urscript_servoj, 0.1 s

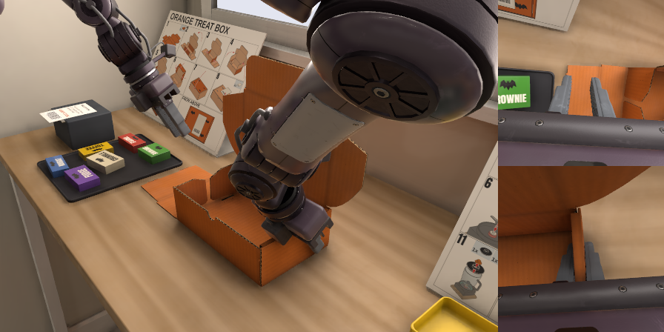R joints 52 42 -106 92 -11 -47 109, 483 -155 26, 55 1 -84, 3 -100 0, 9. L joints 69 63 -113 101 -19 -11 122, 475 229 95, 37 -33 -87, 2 -93 37, 24. Torso joints 903. Base. Camera 38 -542 471, 56 69 -47, 78 -63 0
servoj([0.9051, 0.7254, -1.8491, 1.6099, -0.1911, -0.8168, 1.8970]) # right
rq_move(233) # right
servoj([1.1973, 1.0964, -1.9681, 1.7573, -0.3392, -0.1851, 2.1242]) # left
rq_move(199) # left
set_torso([0.903])
set_base([0.000, 0.000, 0.0000])

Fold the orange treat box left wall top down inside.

servoj([0.9048, 0.7237, -1.8537, 1.6076, -0.1811, -0.8187, 1.8932]) # right
rq_move(237) # right
servoj([1.1743, 1.1094, -1.9652, 1.6991, -0.3161, -0.0847, 2.1039]) # left
